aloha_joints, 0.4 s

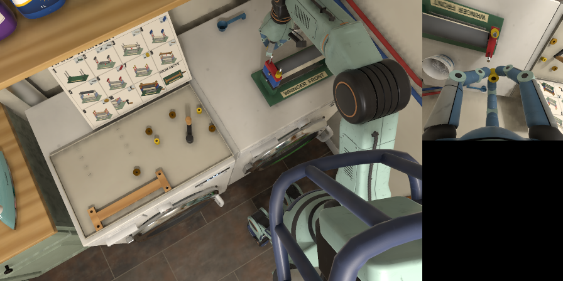R joints 12 23 81 2 68 -85, 525 -114 244, 0 0 -100, 31 95 1, 13, tips 0 -13 144, 13 7 146, -14 6 145. Torso joints 287. Base. Camera 125 341 1125, 25 -15 -96, -51 -86 0
[0.217, 0.408, 1.416, 0.033, 1.193, -1.482, 0.09, 0.000, -0.013, 0.144, 0.013, 0.007, 0.146, -0.014, 0.006, 0.145, 0.287, 0.000, 0.000, 0.000]

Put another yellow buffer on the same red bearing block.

[0.217, 0.408, 1.417, 0.032, 1.192, -1.482, 0.00, 0.000, -0.007, 0.141, 0.001, 0.002, 0.140, -0.002, 0.001, 0.139, 0.287, 0.000, -0.008, 0.000]
